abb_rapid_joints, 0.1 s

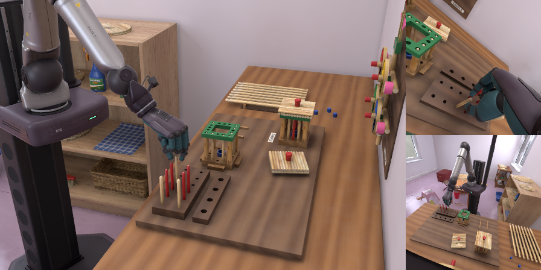R joints 12 22 17 120 -74 -6 59, 525 77 124, 8 3 -100, 94 33 9, 6, tips 15 31 124, 15 62 126, 7 43 74, -10 40 66, -22 39 59. Torso joints 671. Base. Camera 1224 -633 684, -58 68 -45, 76 65 0
MoveAbsJ [11.8,21.8,17.1,120.1,-74.4,-5.6,58.8], vmax, fine, tool0;
g_MoveTo 6.3;
Set_thumb [15.0,31.3,124.2];
Set_index [15.5,62.1,125.8];
Set_middle [6.6,43.3,74.2];
Set_ring [-9.9,40.3,65.8];
Set_little [-21.7,38.9,59.2];
Set_torso [671.0];
Set_base [0.0,0.0,0.0];

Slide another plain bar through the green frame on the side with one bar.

MoveAbsJ [12.0,21.8,17.3,120.0,-75.1,-5.3,59.5], vmax, fine, tool0;
g_MoveTo 6.2;
Set_thumb [14.8,31.6,124.2];
Set_index [15.7,62.7,126.0];
Set_middle [6.6,43.3,73.7];
Set_ring [-10.1,40.1,65.6];
Set_little [-21.5,38.8,59.3];
Set_base [-0.2,0.1,0.0];
